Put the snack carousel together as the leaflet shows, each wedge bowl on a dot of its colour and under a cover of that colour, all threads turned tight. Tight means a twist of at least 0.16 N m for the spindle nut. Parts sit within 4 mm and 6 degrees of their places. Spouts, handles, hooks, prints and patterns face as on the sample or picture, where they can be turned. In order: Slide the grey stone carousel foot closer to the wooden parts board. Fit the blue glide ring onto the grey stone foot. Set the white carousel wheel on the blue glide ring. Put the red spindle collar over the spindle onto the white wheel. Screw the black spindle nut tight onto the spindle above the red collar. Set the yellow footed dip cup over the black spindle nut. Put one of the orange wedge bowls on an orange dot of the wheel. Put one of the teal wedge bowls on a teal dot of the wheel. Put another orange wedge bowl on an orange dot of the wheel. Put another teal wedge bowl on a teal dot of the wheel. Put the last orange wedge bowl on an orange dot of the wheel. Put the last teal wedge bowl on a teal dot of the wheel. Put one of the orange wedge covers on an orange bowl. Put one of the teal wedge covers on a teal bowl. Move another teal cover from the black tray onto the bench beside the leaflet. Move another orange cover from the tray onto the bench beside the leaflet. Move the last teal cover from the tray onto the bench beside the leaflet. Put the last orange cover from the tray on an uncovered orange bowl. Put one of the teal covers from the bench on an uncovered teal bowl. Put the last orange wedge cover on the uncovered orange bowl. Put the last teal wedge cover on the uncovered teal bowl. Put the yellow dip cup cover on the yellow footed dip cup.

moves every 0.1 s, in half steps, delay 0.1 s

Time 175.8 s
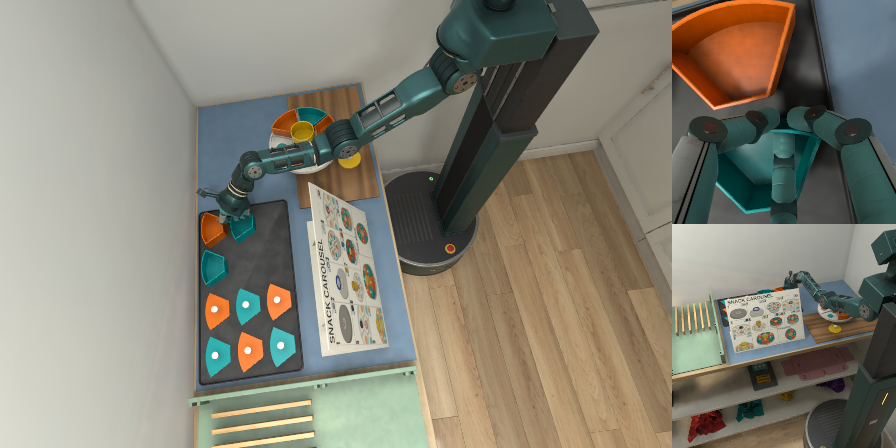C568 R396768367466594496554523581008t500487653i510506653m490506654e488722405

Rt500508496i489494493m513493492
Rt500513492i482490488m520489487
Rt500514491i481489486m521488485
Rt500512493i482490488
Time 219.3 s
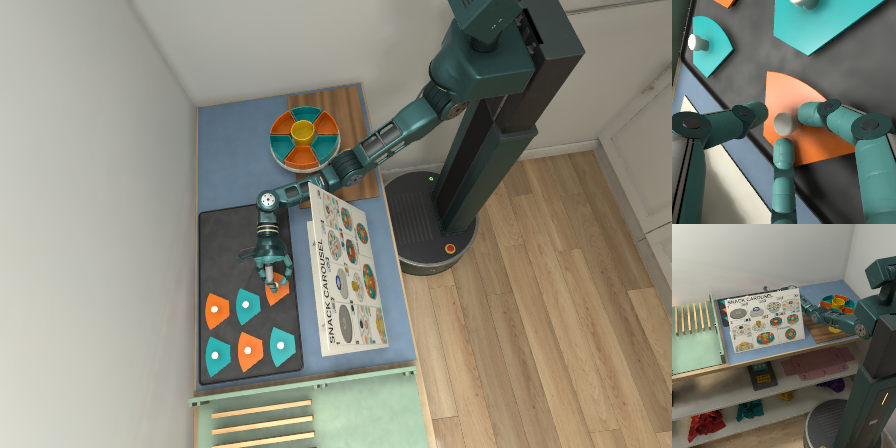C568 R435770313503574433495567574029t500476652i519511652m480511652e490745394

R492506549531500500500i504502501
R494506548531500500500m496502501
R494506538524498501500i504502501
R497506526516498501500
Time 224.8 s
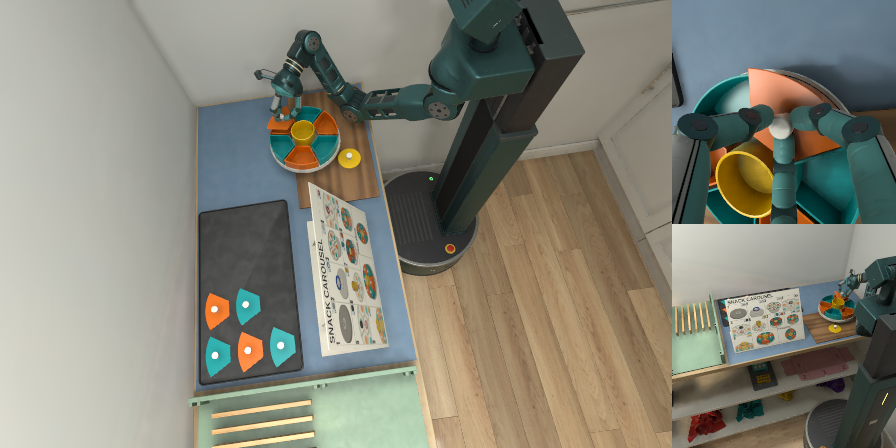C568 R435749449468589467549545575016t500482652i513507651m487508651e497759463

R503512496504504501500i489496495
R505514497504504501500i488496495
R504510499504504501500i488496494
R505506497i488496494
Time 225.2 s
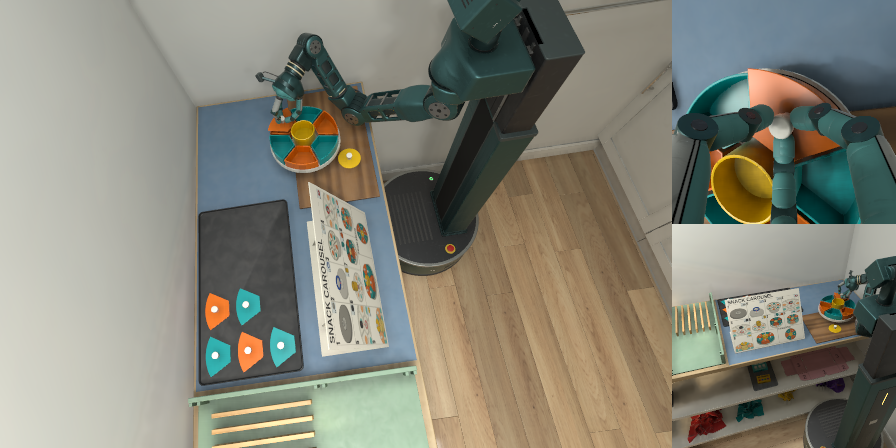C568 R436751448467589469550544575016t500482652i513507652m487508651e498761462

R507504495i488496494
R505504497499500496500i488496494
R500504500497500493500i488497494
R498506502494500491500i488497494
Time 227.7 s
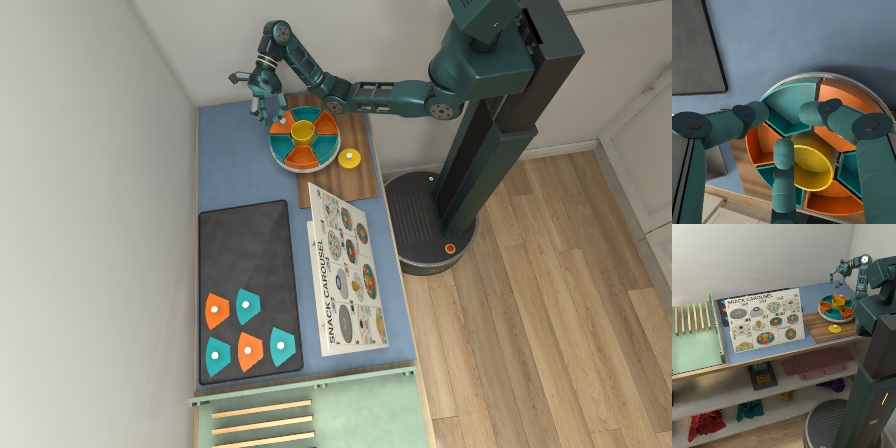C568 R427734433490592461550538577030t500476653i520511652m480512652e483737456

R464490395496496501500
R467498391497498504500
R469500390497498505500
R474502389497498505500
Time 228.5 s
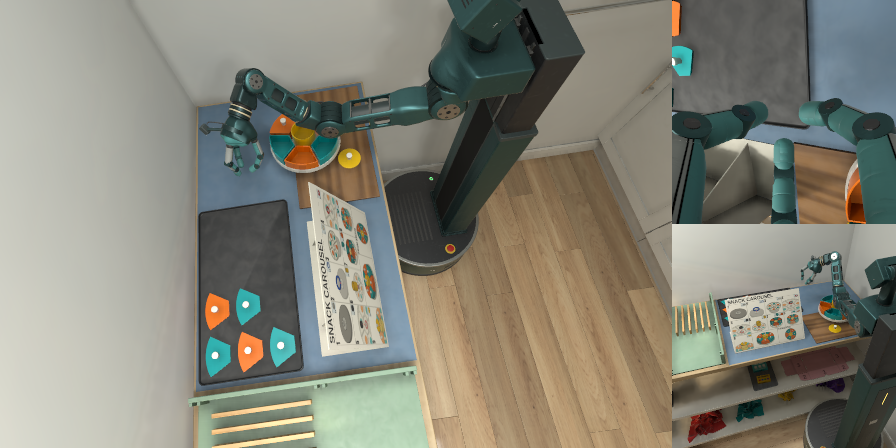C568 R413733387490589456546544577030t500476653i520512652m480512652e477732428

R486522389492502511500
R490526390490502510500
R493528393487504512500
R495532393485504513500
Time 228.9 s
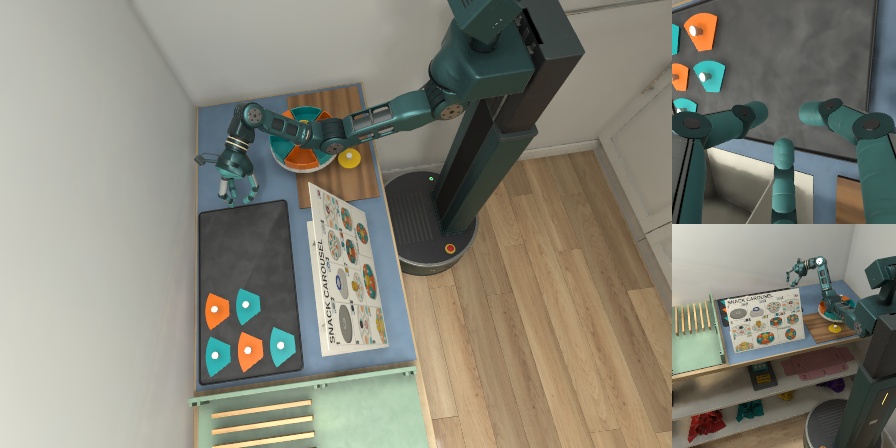C568 R410737364484586451543550575030t500476653i520512652m480512652e480735415

R497536393484504517500
R497540395482506517500
R499544396482506517500
R500546398480504518500
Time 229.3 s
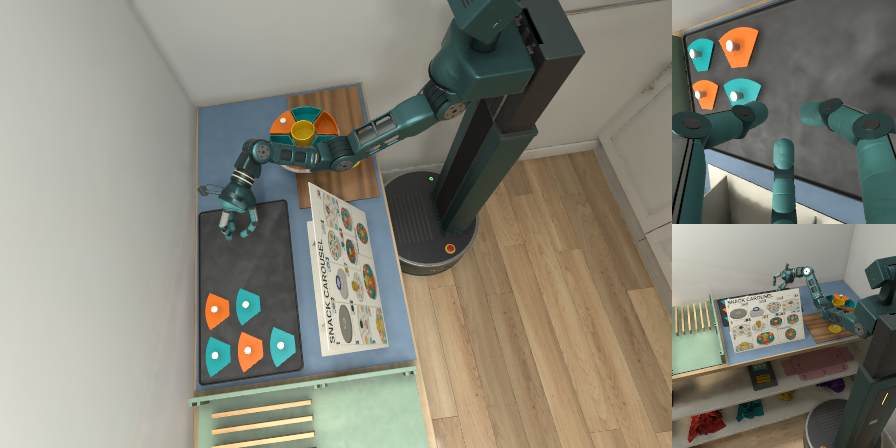C568 R409744341473578443540563567030t500476653i520512652m480512652e485744404

R500550398478504520500
R500552402478504518500
R499552406478504518500
R500550422480504516500
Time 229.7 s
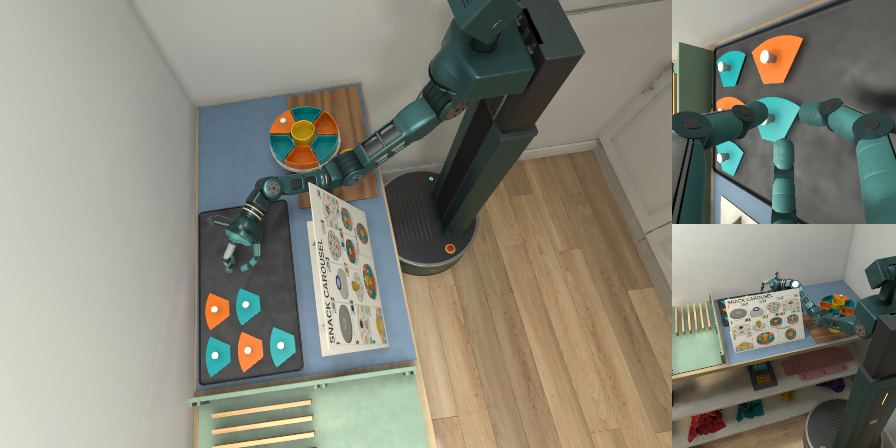C568 R409754319463565434533576556030t500476653i520512652m480512652e492750396

R497544442485504513500
R497534465490502508500
R498524481493502505500
R499512494
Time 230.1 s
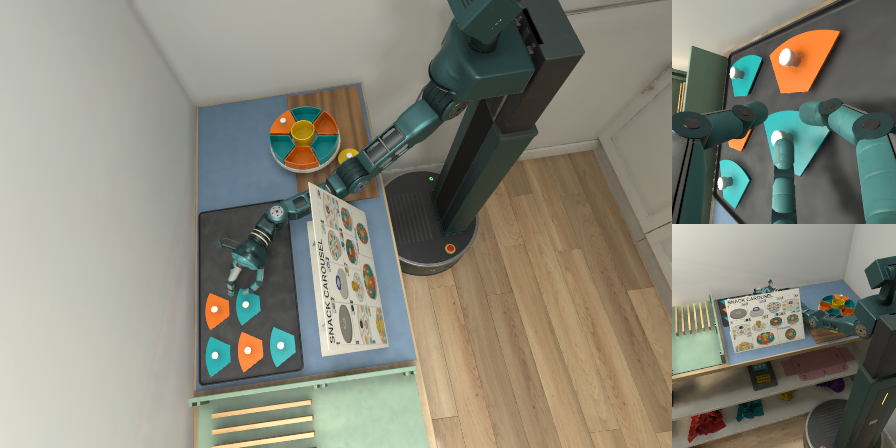C568 R408763306456554428527584547030t500476653i520512652m480512652e495749390

R500502498
hold
hold
R500508500
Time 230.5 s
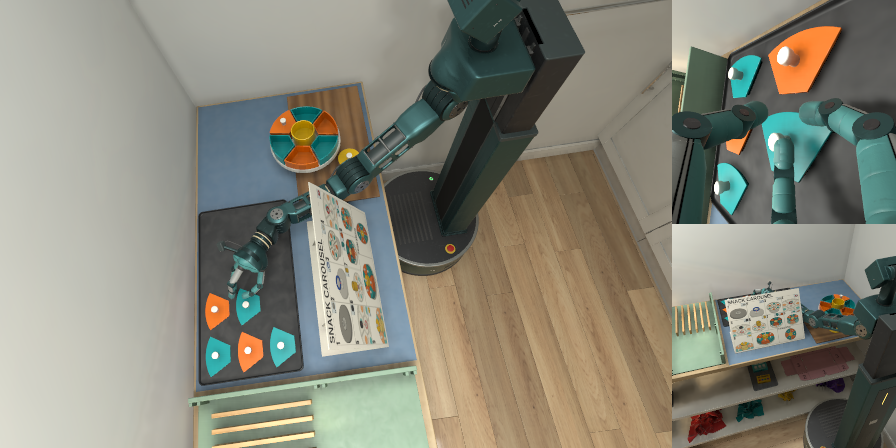C568 R408765305455552427526585545030t500476653i520512652m480512652e495749390

R500516500
R500518500
R500516500
R502514500
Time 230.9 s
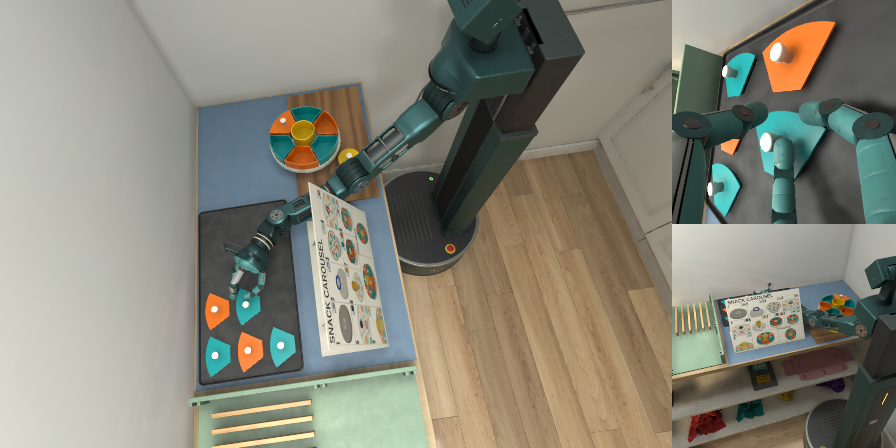C568 R408768305455552427526585545030t500476653i520512652m480512652e495748390

R502512500
hold
hold
hold
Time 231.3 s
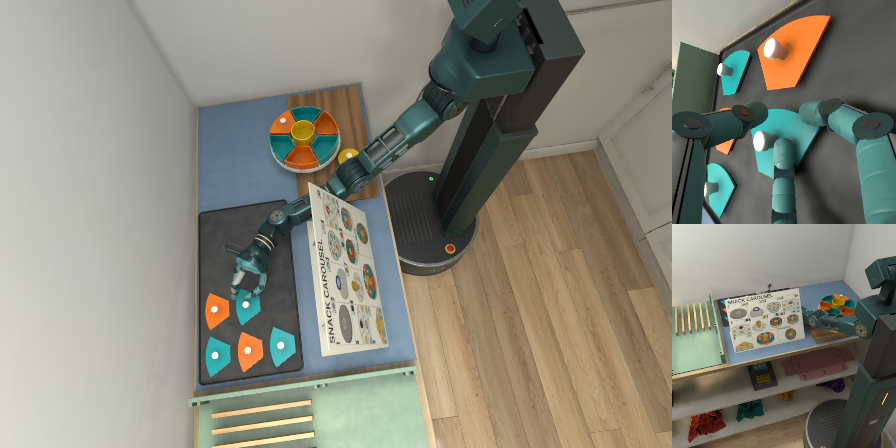C568 R408770305455552427526585545030t500476653i520512652m480511652e495748390

Rm499501501
R500502502502498500500
R502500509504496499500
R507500518509496496500m498501501
R512500529516496493500
R517500538520496490500
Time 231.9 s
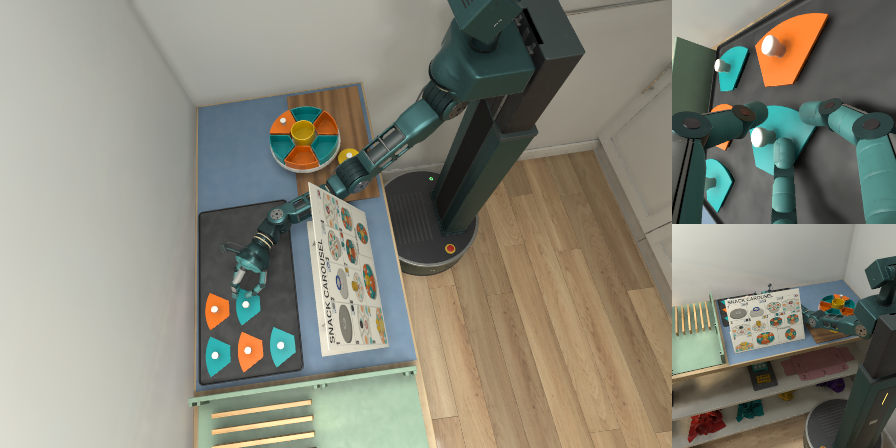C568 R409770307457555428526584548030t500476653i520512652m480511652e495750391

R521500549525494487500
R525498556528492483500
R526498562531492480500
R526498562533492480500m500500499
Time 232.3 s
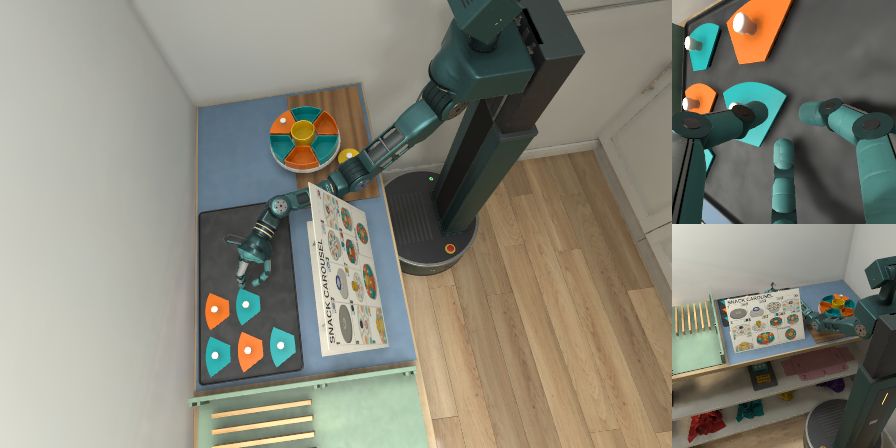C568 R414770316466570437530572563031t500476653i520512652m479512653e496755395

R525498558530490482500
R524500554526490483500
R517502538519494486500
R511500525512496490500
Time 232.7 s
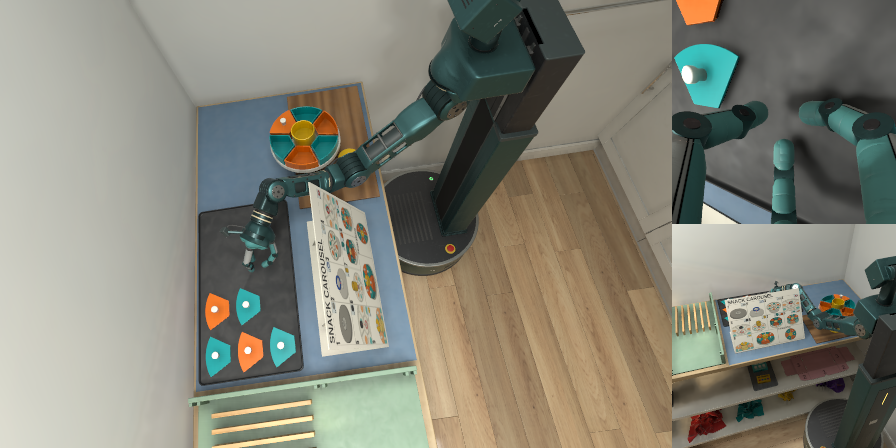C568 R419771329479585452534553578031t500476653i520512652m479512652e493753398

hold
hold
hold
R500500500
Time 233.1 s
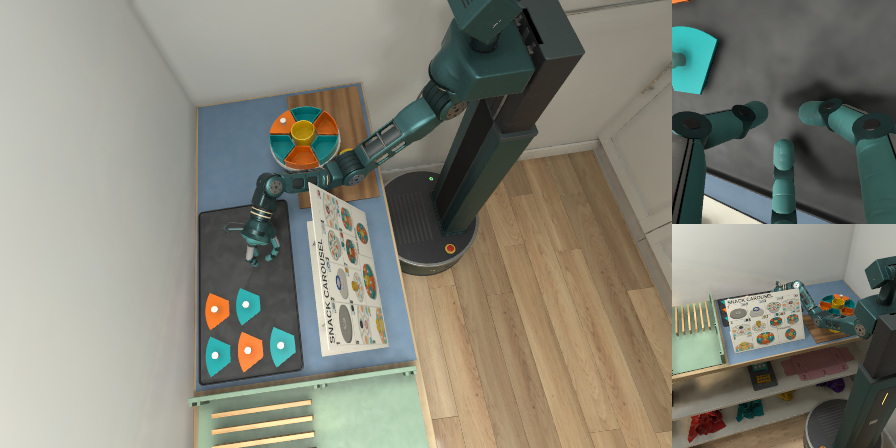C568 R421771333484588456535547581031t500476653i520512652m479512652e492752398

hold
R500494498
R497482493500500502500
R492474480493502507500
R484478460481506514500
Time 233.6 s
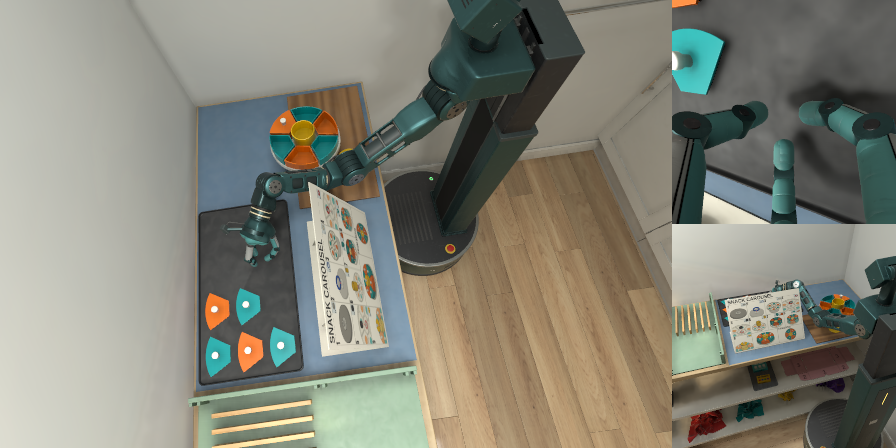C568 R420768332483588455534548581031t500476653i520512652m479512652e492751398

R477486444472510519500
R474494440470512518500
R476496438470510518500
R480494437467504520500
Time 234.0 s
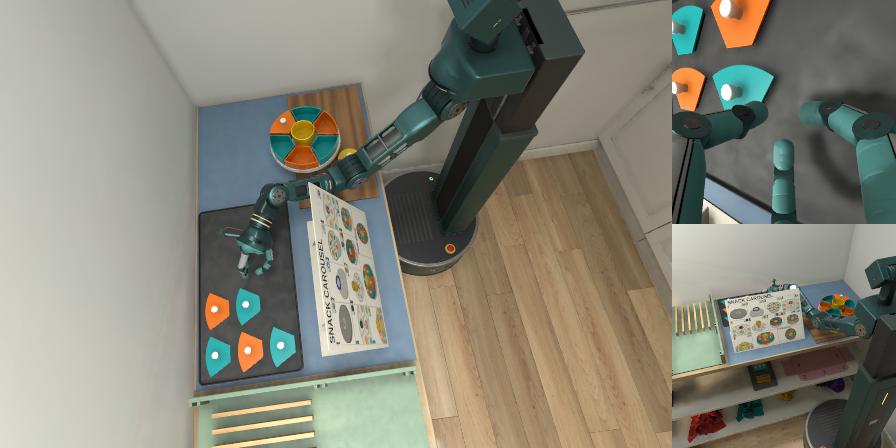C568 R415765320470575441533566568031t500476653i520512652m479512652e494753396

R482494439468504518500
R476498448470508516500
R477504461475510511500
R480508476482510507500
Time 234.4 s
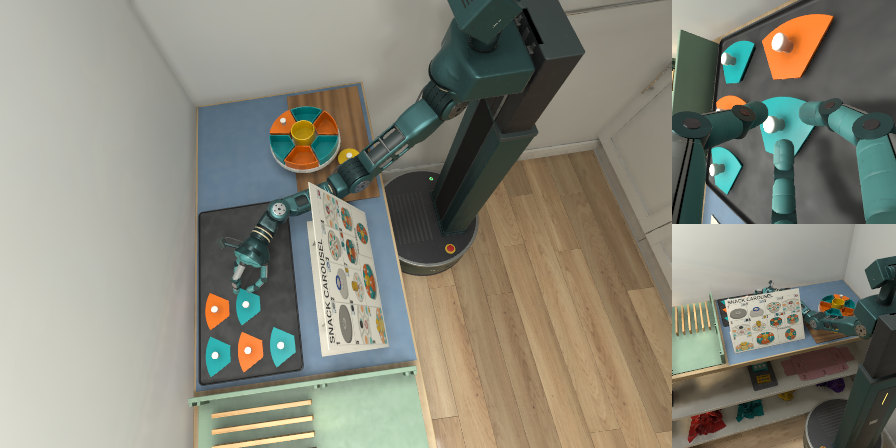C568 R410764308459557429526582550031t500476653i520512652m479512652e495752392

R488504489491508504500
R495500497
hold
hold
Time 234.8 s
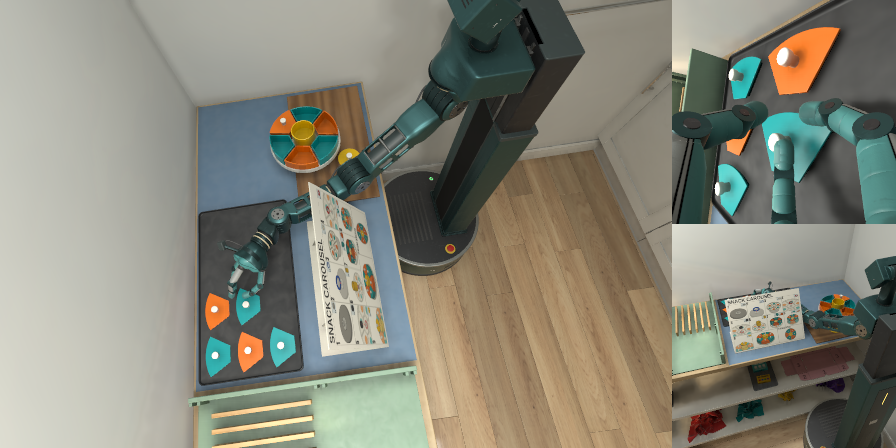C568 R408765305454552427526586544031t500476653i520512652m479512652e495750390

R500508500498498500500
R502518500
R502522500
R502522500
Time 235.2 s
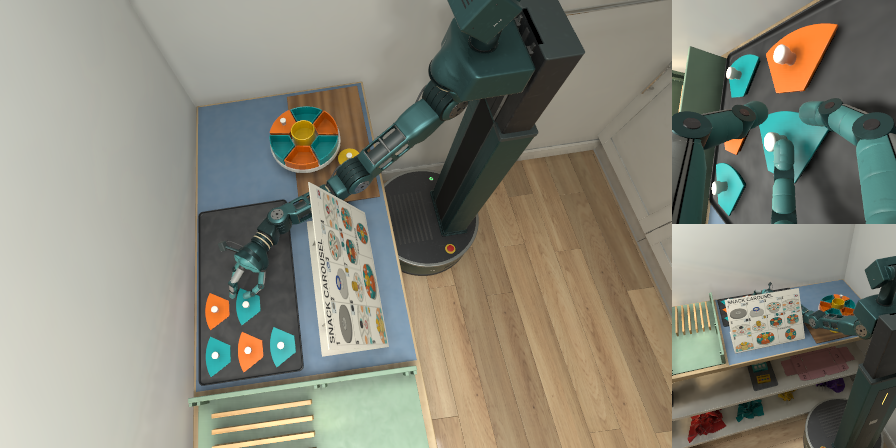C568 R408767305455551427526586544031t500476653i520512652m479512652e495749390

R500518500
R500512500
R500508500
Rm500500501
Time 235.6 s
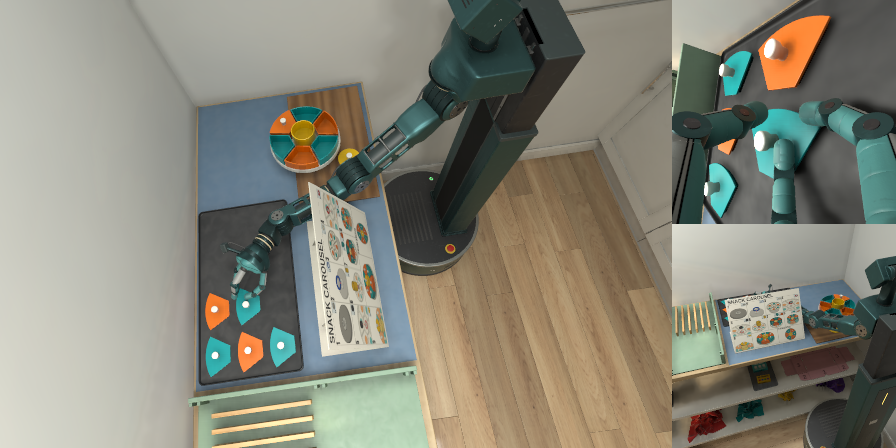C568 R408770305455551426526586543030t500476653i520512652m480512652e495749390

hold
R498506500
Rm498501501
hold
Rm497502501
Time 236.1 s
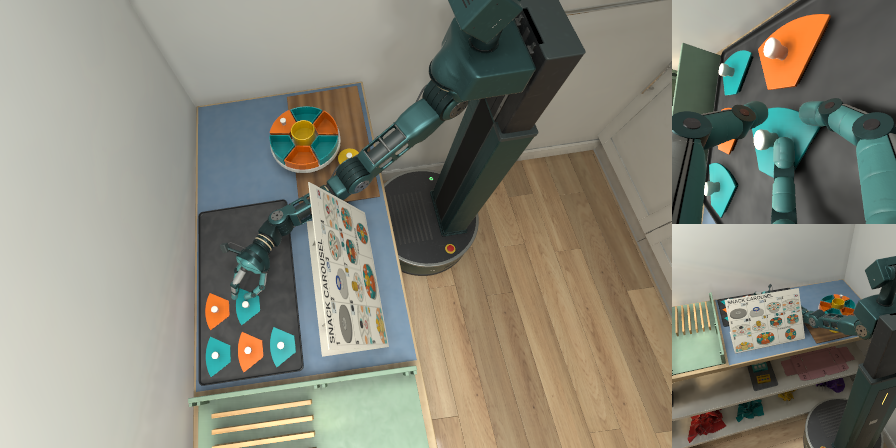C568 R409770305455551426526586543029t500476653i520512652m481511652e495748390

R500504502
R501504504504500499500m496502502
R504504509507500497500
R506504511507500497500
R504506509505500497500m496502501
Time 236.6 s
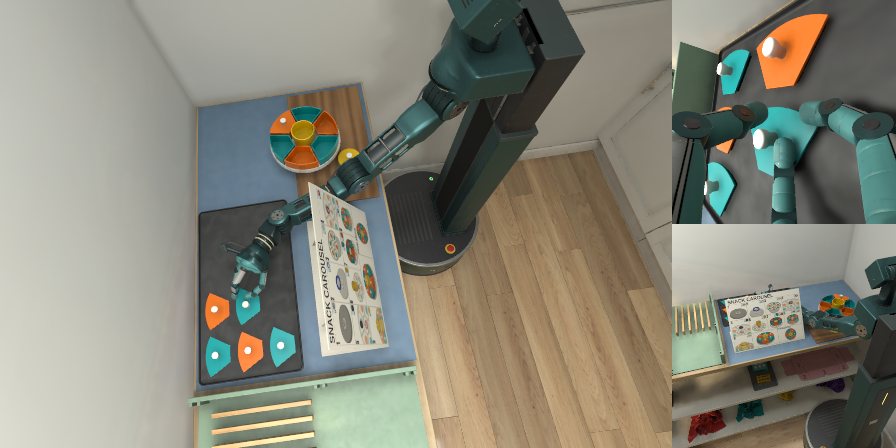C568 R409770306456553427527585545030t500476653i520512652m481511652e495750390

R503506507m495503501
hold
R500506502
Rm495503502
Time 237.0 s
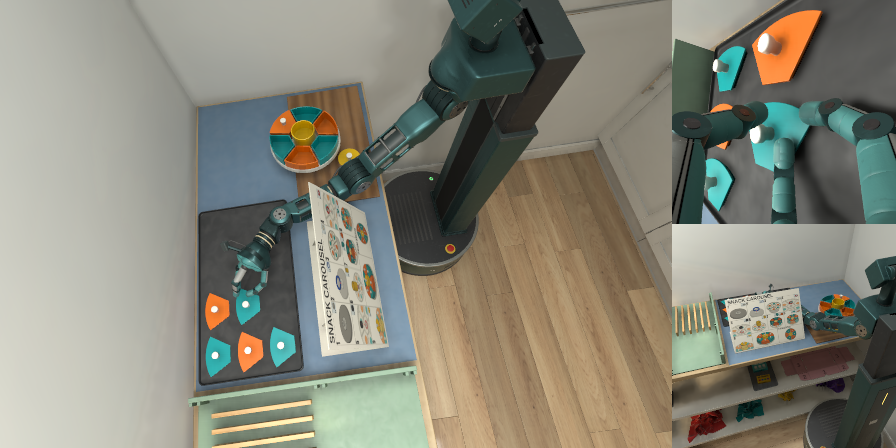C568 R410770307456554428528584546030t500476653i520512652m480511652e496752391

hold
Rt500497500i503502500m493504502
R496502501t500492500i508504500m487507501
R491498502502502498500t500487500i512507500m480511501
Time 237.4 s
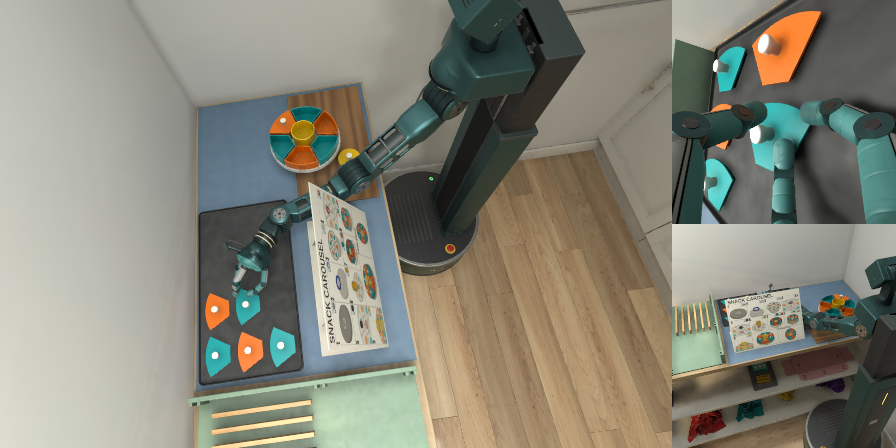C568 R409770307456554428528584546033t500474653i522512652m479512652e496752391

R487494503500504498500t500484500i514508500m474515500
R485492505500506498500t500483500i516509500m471517498
R483490505500508498500t500483500i516509500m469518496
R483490505500508498500t500483500i516509500m469518494
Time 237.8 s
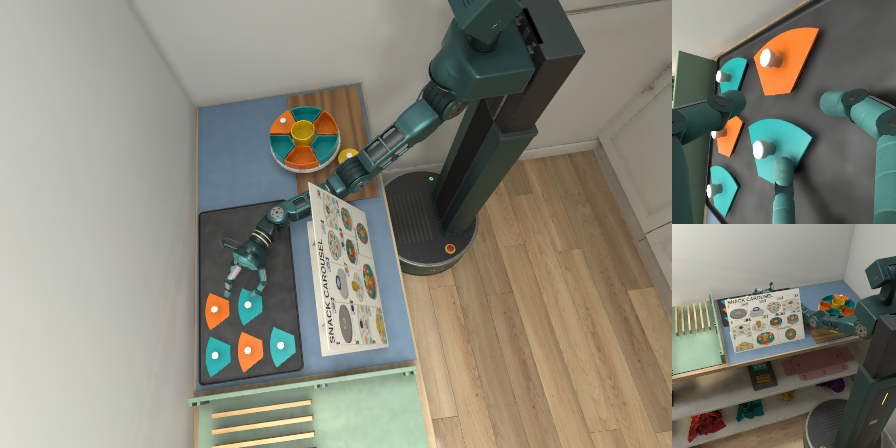C568 R406767308455555430530584545077t500454653i539522653m456525652e495750391

R483492503500508498500t500484500i515508500m471516494
R483490505500508498500m479512495
R483490505500508498500
R483488505500506498500m496502500
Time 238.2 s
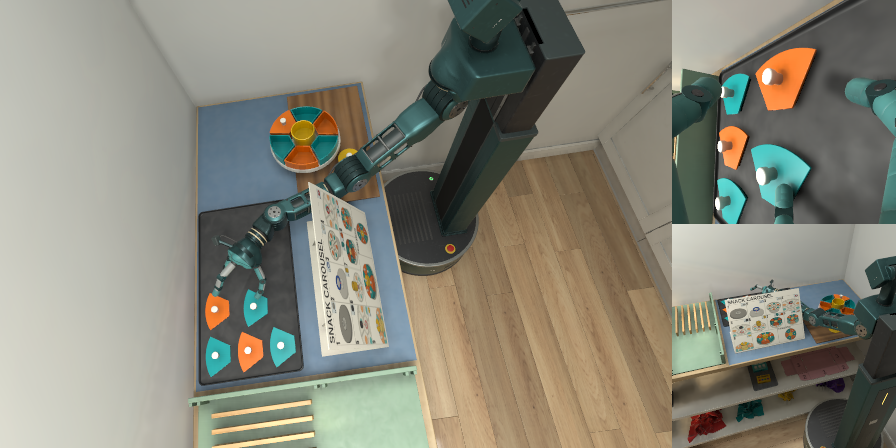C568 R403765309452555432535583543124t500436653i555532653m427542647e493746390

R485486503500506498500m505497503
R489488504m516491506
R494492501500502500500m517490506
R496496501
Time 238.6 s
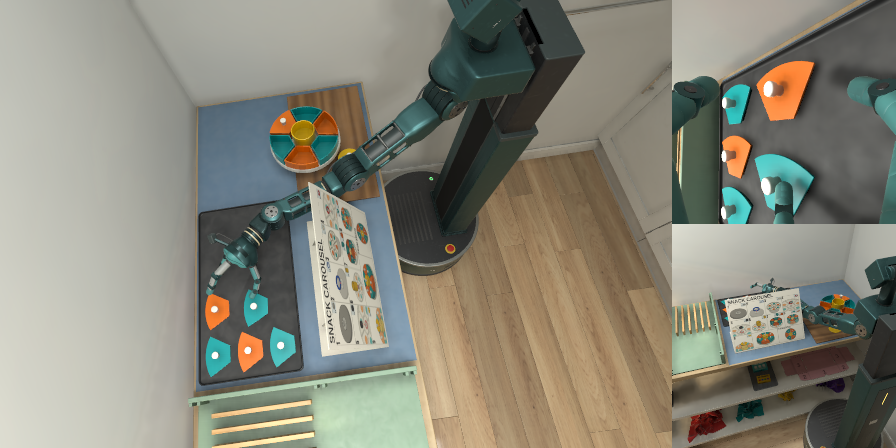C568 R400762310450556434537583542119t500436653i555532653m435538650e492743389

Rm507496502
Rm503498500
hold
R504502499
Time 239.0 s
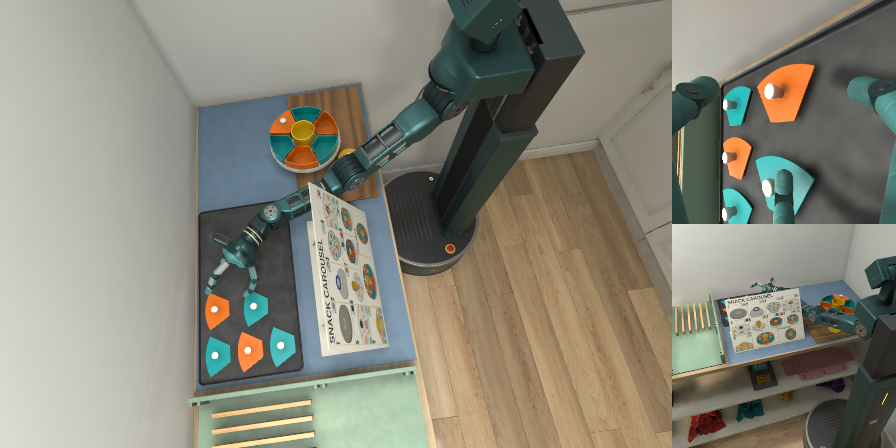C568 R400762310450556434537583542112t500436653i555532653m444532653e492742389

R511508498502496500500
R513512497504494499500
R511514496504494499500
R509514498504496501500
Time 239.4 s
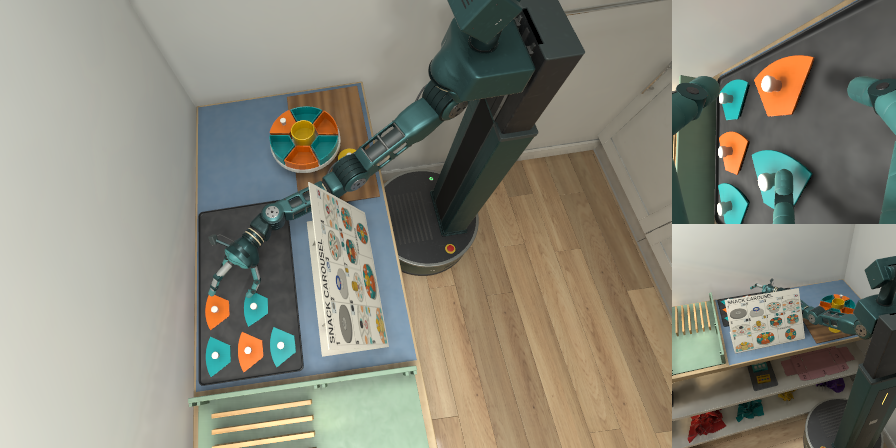C568 R402764309452557434536582545112t500436653i555532653m444532652e492744390

R504516499
R502512500
hold
hold
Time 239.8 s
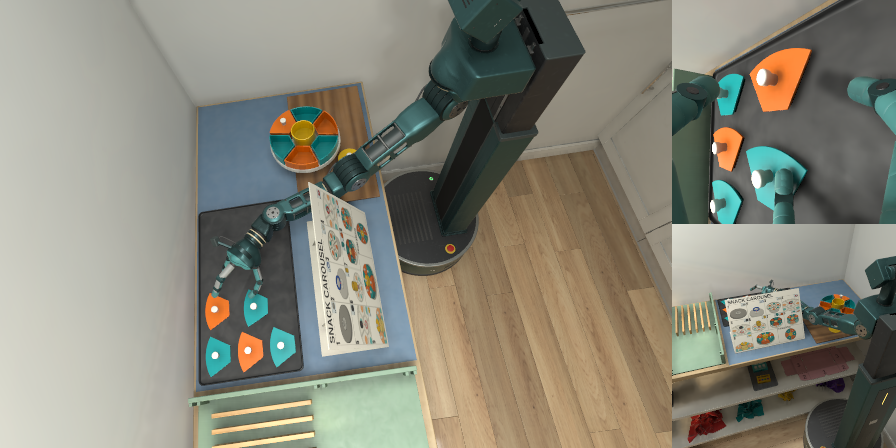C568 R403766309453558433535582546111t500436653i555532653m445532652e493744390

hold
R499506504
R501506506504500499500
R502506509504498499500m498501501
R502506509504498499500m497502500
